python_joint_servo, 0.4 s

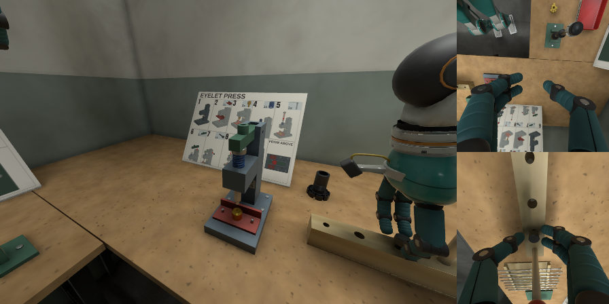R joints 101 63 -99 116 83 -75 91, 408 -217 67, -5 -19 -98, 97 -26 0, 26, tips 0 -22 145, 12 21 147, -12 22 147. L joints 88 107 -43 128 118 -98 -55, 337 328 338, 1 -2 -100, 25 97 -1, 33, tips 0 25 145, 12 -24 147, -12 -25 147. Torso joints 432. Base. Head 11 23. Camera 194 18 282, 90 17 -39, 19 -98 0
right.servo_j([1.767, 1.097, -1.734, 2.030, 1.443, -1.302, 1.597])
right.gripper.move(0.026)
right.move_thumb(0.000, -0.022, 0.145)
right.move_index(0.012, 0.021, 0.147)
right.move_middle(-0.012, 0.022, 0.147)
left.servo_j([1.538, 1.863, -0.747, 2.230, 2.065, -1.702, -0.958])
left.gripper.move(0.033)
left.move_thumb(0.000, 0.025, 0.145)
left.move_index(0.012, -0.024, 0.147)
left.move_middle(-0.012, -0.025, 0.147)
torso.move(0.432)
base.move(0.000, 0.000, 0.000)
head.move(0.191, 0.401)

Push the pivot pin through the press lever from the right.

right.servo_j([1.767, 1.098, -1.732, 2.031, 1.445, -1.303, 1.599])
right.gripper.move(0.014)
right.move_thumb(0.000, -0.017, 0.145)
right.move_index(0.012, 0.014, 0.147)
right.move_middle(-0.012, 0.015, 0.147)
left.move_thumb(0.000, 0.026, 0.145)
left.move_index(0.012, -0.024, 0.146)
